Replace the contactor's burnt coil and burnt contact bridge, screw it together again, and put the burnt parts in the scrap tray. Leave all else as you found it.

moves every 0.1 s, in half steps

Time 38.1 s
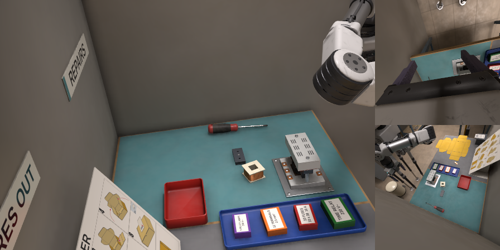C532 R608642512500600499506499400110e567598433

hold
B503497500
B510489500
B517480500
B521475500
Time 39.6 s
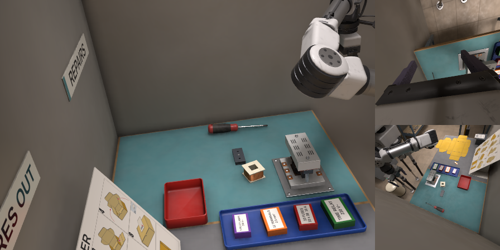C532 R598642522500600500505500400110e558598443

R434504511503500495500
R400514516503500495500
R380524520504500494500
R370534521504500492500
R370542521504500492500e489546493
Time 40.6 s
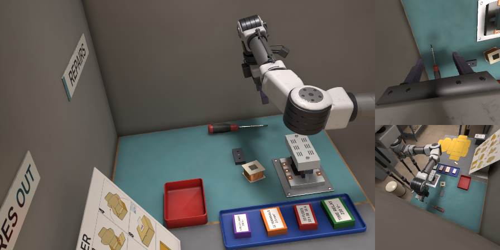C532 R538661532514599506506505400072e553621442

R376558521504500494500e491530543
R376562521504500494500e491532556
R381564522503500495500e494530567
R395562519503500497500e495528569
R411556516503500497500
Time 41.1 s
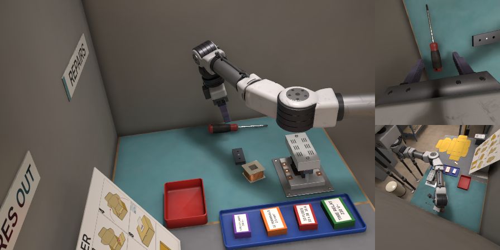C532 R509676536520598509506508400072e550629457

R437546512
R461540509
R479520507503500501500
hold
hold
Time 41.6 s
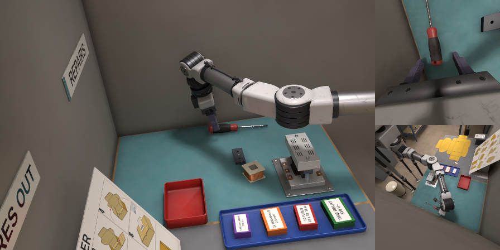C532 R502683538521597510506509401072e551632466

hold
R505518496498498501497
R508536493498498501497
R506542494500498500500
R501534497
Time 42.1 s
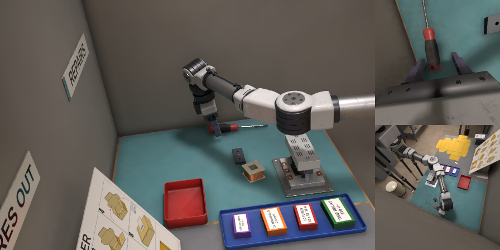C532 R503689537520597510507509401069e551635464

R501520502
hold
hold
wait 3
R500502500
R499506498
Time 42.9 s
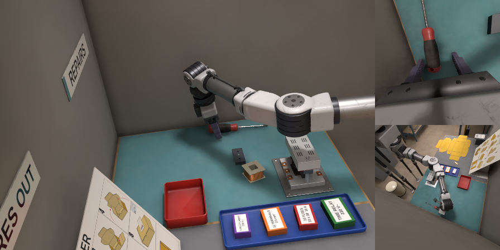C532 R503691537520597510507509401069e551637464

R499508498
R500510500
R500510500
R500510500
R500508500
R500500500
